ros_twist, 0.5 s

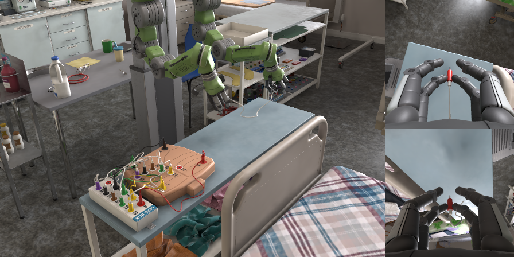R 500 -203 169, 14 31 -94, -90 43 0, 23, tips 18 -19 147, 18 19 146, -18 12 145, -18 -11 144. L 502 231 106, -2 48 -88, 97 20 9, 23, tips 18 20 147, 18 -20 147, -18 -11 145, -18 11 145. Base. Camera 1399 -1324 855, -61 64 -48, 74 68 -3

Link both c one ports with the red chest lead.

right_twist: {linear: {x: 0.008, y: -0.013, z: 0.001}, angular: {x: 0.00, y: 0.00, z: 0.00}}
right_gripper: {position: 0.022}
right_thumb: {thumb_x: 0.000, thumb_y: 0.000, thumb_z: 0.000}
right_index: {index_x: 0.000, index_y: 0.000, index_z: 0.000}
right_middle: {middle_x: 0.000, middle_y: 0.000, middle_z: 0.000}
right_ring: {ring_x: 0.000, ring_y: 0.000, ring_z: 0.000}
left_twist: {linear: {x: 0.009, y: -0.035, z: 0.086}, angular: {x: -1.16, y: -0.27, z: 0.24}}
left_gripper: {position: 0.023}
left_thumb: {thumb_x: 0.000, thumb_y: 0.000, thumb_z: 0.000}
left_index: {index_x: 0.000, index_y: 0.000, index_z: 0.000}
left_middle: {middle_x: 0.000, middle_y: 0.000, middle_z: 0.000}
left_ring: {ring_x: 0.000, ring_y: 0.000, ring_z: 0.000}
cmd_vel: {linear: {x: 0.000, y: 0.000}, angular: {z: 0.000}}
